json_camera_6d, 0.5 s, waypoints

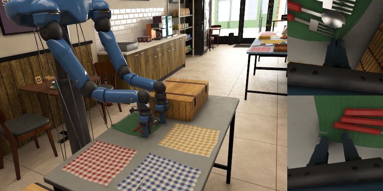R 20 217 1258, 8 94 34, 34 -34 88, 34. L 124 163 1384, 12 94 32, 50 -34 80, 2. Base. Camera 1451, -7 -94 -34
{"right": {"position": [0.020, 0.217, 1.258], "rotation": [-0.937, -0.040, 0.348, 0.340, -0.344, 0.875], "gripper": 0.034}, "left": {"position": [0.124, 0.163, 1.384], "rotation": [-0.859, -0.062, 0.508, 0.497, -0.336, 0.800], "gripper": 0.002}, "base": [0.000, 0.000, 0.000]}

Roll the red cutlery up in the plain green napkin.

{"right": {"position": [0.022, 0.220, 1.261], "rotation": [-0.936, -0.039, 0.349, 0.341, -0.343, 0.875], "gripper": 0.027}, "left": {"position": [0.124, 0.164, 1.384], "rotation": [-0.864, -0.058, 0.500, 0.488, -0.337, 0.805], "gripper": 0.003}, "base": [0.000, 0.000, 0.000]}
